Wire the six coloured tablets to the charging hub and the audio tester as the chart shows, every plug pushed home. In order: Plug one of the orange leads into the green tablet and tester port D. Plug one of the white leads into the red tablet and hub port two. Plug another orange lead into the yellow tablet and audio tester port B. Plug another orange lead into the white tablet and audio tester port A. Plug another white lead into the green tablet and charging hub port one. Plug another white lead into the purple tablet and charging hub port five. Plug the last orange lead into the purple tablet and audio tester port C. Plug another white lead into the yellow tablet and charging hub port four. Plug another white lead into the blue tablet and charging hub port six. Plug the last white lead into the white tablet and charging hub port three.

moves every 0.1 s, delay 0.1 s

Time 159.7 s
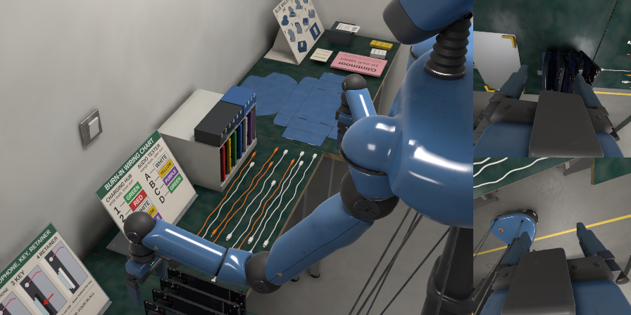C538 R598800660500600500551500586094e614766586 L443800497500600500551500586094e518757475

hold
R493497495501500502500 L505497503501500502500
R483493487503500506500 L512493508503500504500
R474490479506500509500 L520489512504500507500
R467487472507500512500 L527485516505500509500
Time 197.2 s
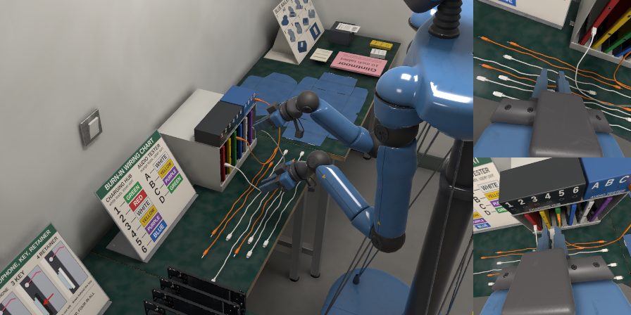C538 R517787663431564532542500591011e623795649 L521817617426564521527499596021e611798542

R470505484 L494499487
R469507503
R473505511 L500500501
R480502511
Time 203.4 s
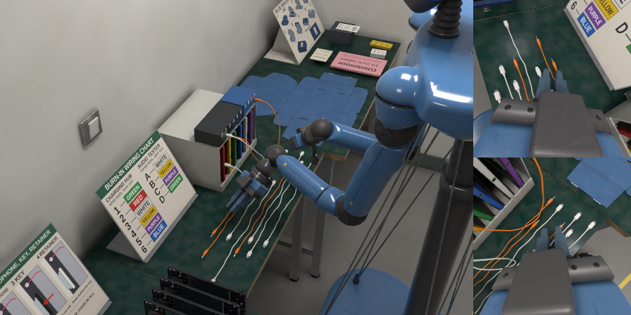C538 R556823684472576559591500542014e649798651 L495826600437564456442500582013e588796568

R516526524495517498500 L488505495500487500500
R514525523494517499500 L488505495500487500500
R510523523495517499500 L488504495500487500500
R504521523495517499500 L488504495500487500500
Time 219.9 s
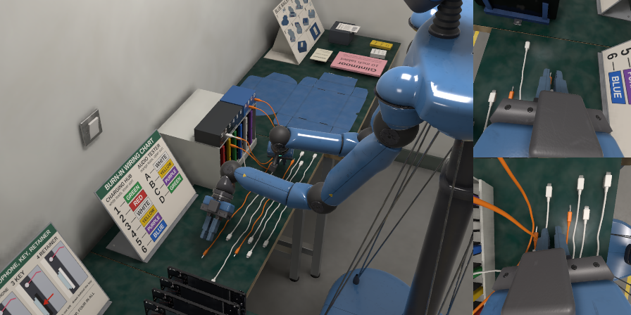C538 R544842685510587549598500480014e618793653 L476831572464564432411500546012e566788573

hold
hold
R498499501503500500500 L500508500500499500504
R494499501506500499500 L499517499
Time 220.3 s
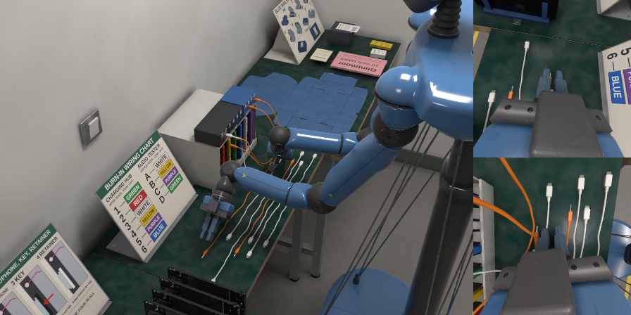C538 R544842685510587549598500480014e618793653 L475831572464564432411500546012e566788573

R491500501508500498500 L498523499501499500500
R490500501509500498500 L498525499501499500500
R490499501509500498500 L499521499
R491499502510500498500 L500514500500500500484
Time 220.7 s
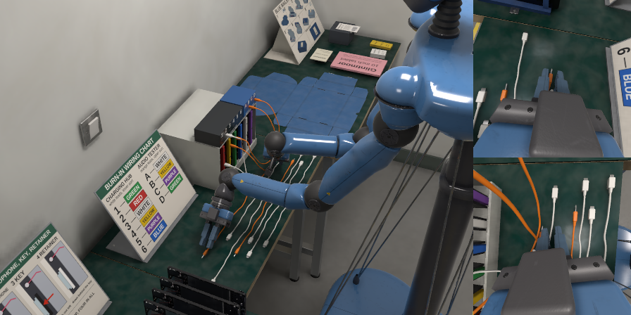C538 R540842686512580558598500480014e613792651 L475841572466564432411500545016e564787574

R490499502510500498500 L500506500
R490499501510500498500 L500501500
R491500501509500498500
R493501501507500499500
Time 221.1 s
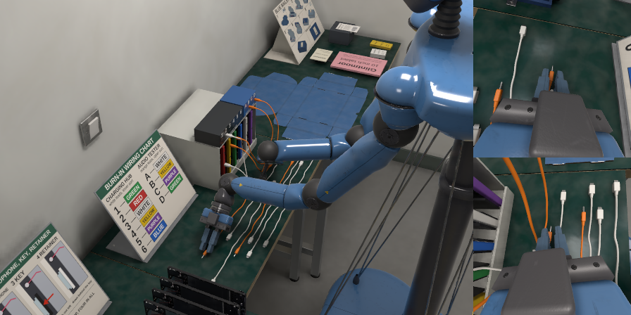C538 R536842687515570570598500480014e606788649 L475845571466564431411500545010e563786575

R495504501504500499500
R497507501
R498506501
R499505501
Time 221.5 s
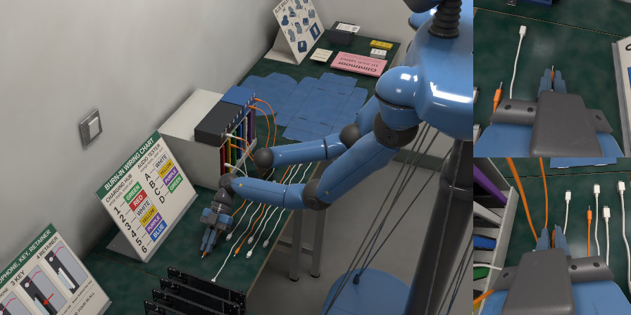C538 R533844687516564575598500480014e601786648 L475845571466564432411500545008e563786575

R500504500500500500486
R500501500
hold
hold
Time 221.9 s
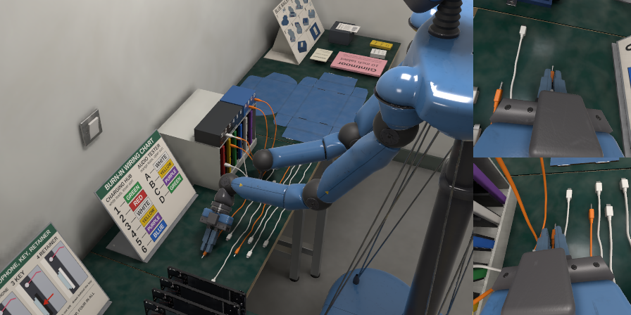C538 R533845687516564575598500479009e600785648 L475845571466564432411500545008e563786575

hold
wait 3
R502496498496499501500 L502489501500501500500
R503491496491499502500 L505476502500503500500
R505485494488499503500 L510467505500507500500
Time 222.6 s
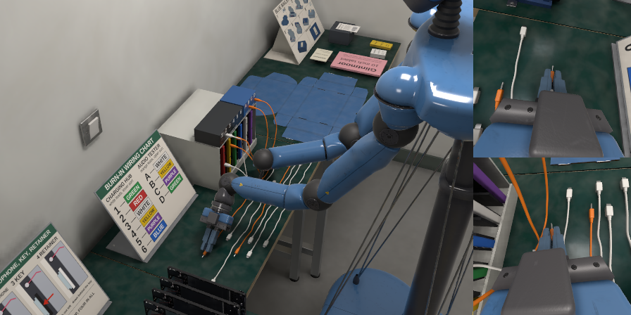C538 R533844687515566573598500480008e602786648 L475843572465564432411500545008e564787574

R508481491489497502500 L513462508500512501500
R514478485494491501500 L516462512499515501500
R520475479499485500500 L518465516499516500500
R522474478502483500500 L521469522499515500500
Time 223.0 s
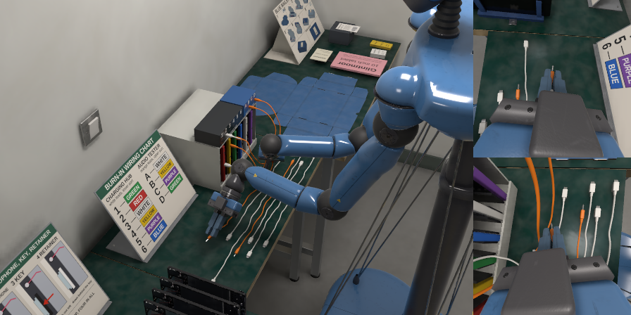C538 R537836683508577563599500487008e612791649 L480827575454565439420500560008e576793570

R522475480503483500500 L523473526499515500500
R516479485503482499500 L525477529500514500500
R510483491503482499500 L526480531500514500500
R506485496503483500500 L526482531500514500500
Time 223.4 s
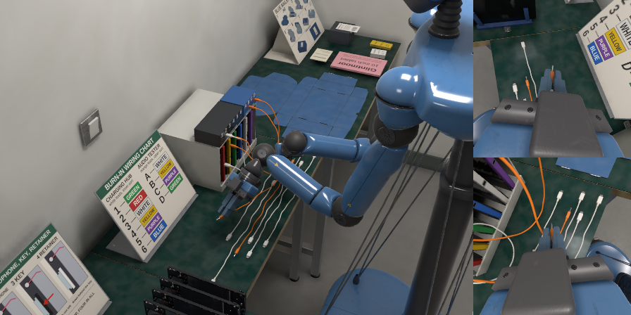C538 R546826674490575565599500515008e629797648 L491815586441564451436500577008e586796567

R503486499503483501500 L525482531500514500500
R501488501503482501500 L525481532500514500500
R500489503503482501500 L526482532500514500500
R498489505502483502500 L524483534500515500500
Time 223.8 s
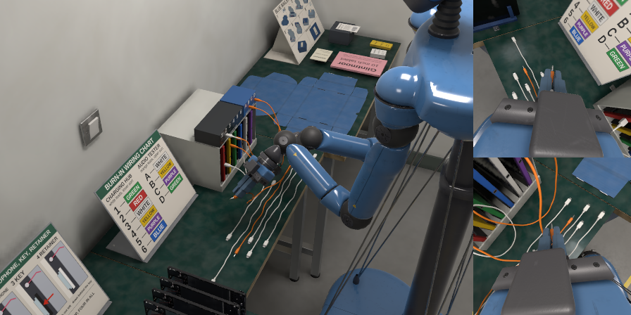C538 R547819673472572563591500541008e640798650 L502807601432564465454500589008e592797565

R498489505502483502500 L522484535500515500500
R497490505502482502500 L520486535500516500500
R497490505502482502500 L518488536500516500500
R496489506502483502500 L516490536500516500500
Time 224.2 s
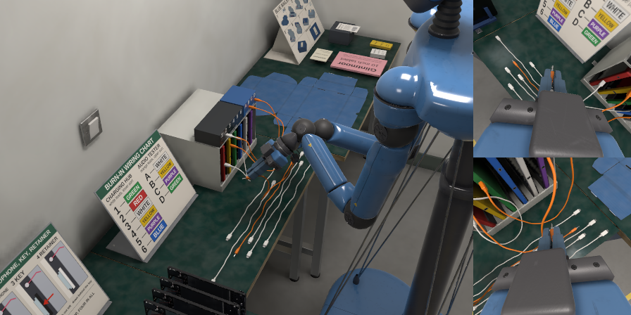C538 R546815675454570555577500564008e649798651 L512799616425564482476500597008e595797566

R494490507502483502500 L514490536500516500500
R492490508502483502500 L511492536500517500500
R489490509502483503500 L510494536500517499500
R480491512501485503500 L510494535501516499500
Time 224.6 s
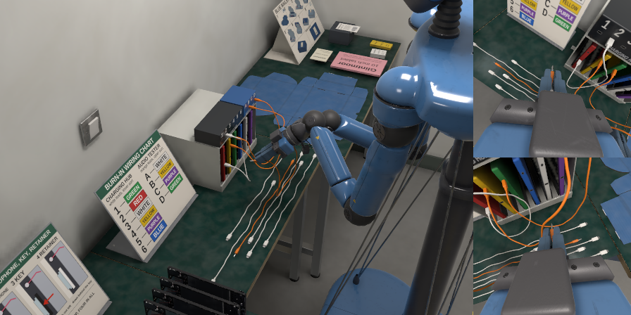C538 R544810678439567542557500582008e655798651 L519795632423564501501501600008e595797569

R471494516501489502500 L510494535501516500500
R463496519501494501500 L508494536500516500500
R461499521 L505493535500516500500
R469500525 L498490533500514500500
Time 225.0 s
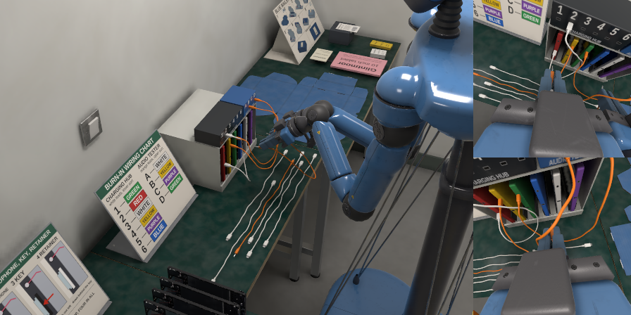C538 R532807685430564532542500591008e646798651 L523793648426564520526500597008e594796574

R479500529 L491488529501510500500
R485499524 L487488520501506500500
R488499516 L488491511
R493499509 L492495505
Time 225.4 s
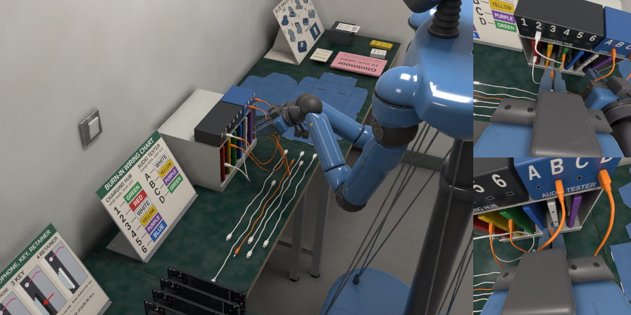C538 R520808696430564532541500591008e633797655 L520788661430564531541500591008e590793581

R497499503 L496497501
hold
hold
hold
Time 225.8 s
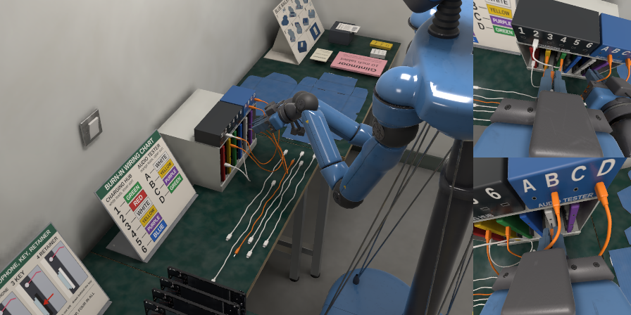C538 R518807699430564532542500591008e631797657 L517787662430564532541500591008e588792583

hold
hold
R500500500 L500500500
hold
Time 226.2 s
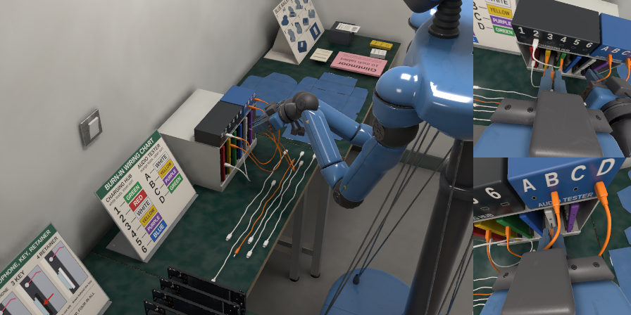C538 R518807699430564532542500591008e631797657 L517787662430564532541500591008e588792583

hold
hold
hold
hold
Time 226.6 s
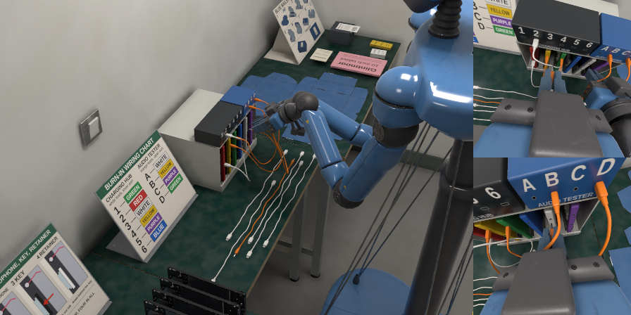C538 R518807699430564532542500591008e631797657 L517787662430564532541500591008e588792583

hold
hold
hold
hold
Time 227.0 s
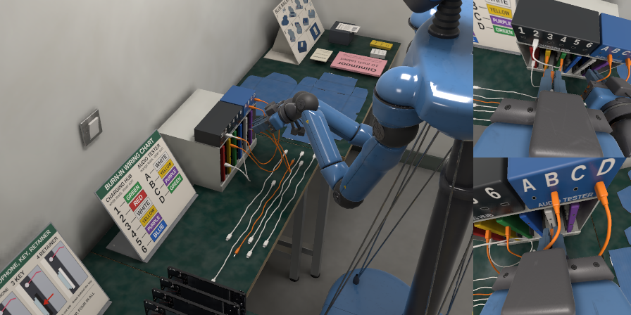C538 R518807699430564532542500591008e631797657 L517787662430564532541500591008e588792583

hold
hold
hold
hold
